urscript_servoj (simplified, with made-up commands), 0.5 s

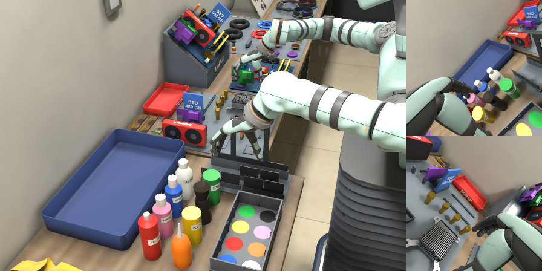R joints 70 60 -43 117 85 -109 99, 554 -177 102, 0 0 -100, 100 -1 0, 68, tips 12 -1 104, 18 80 105, 3 80 105. L joints 70 128 -47 123 -91 67 -173, 425 407 234, -6 0 -100, -100 -1 6, 81, tips 13 10 103, 18 -89 104, 3 -90 105. Torso joints 159. Base. Camera 216 1151 841, 30 -76 -58, -94 -34 -4
right: servoj([1.2201, 1.0415, -0.7538, 2.0419, 1.4818, -1.8964, 1.7248])
right: rq_move(38)
right: set_thumb([0.012, -0.001, 0.104])
right: set_index([0.018, 0.080, 0.105])
right: set_middle([0.003, 0.080, 0.105])
left: servoj([1.2273, 2.2379, -0.8187, 2.1441, -1.5800, 1.1619, -3.0114])
left: rq_move(0)
left: set_thumb([0.013, 0.010, 0.103])
left: set_index([0.018, -0.089, 0.104])
left: set_middle([0.003, -0.090, 0.105])
set_torso([0.159])
set_base([0.000, 0.000, 0.0000])

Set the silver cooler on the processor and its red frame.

right: servoj([1.2065, 0.8911, -0.8213, 1.9652, 1.3418, -1.8819, 1.7457])
left: servoj([1.2270, 2.2379, -0.8228, 2.1450, -1.5790, 1.1574, -3.0107])
set_base([0.000, 0.000, -0.0002])
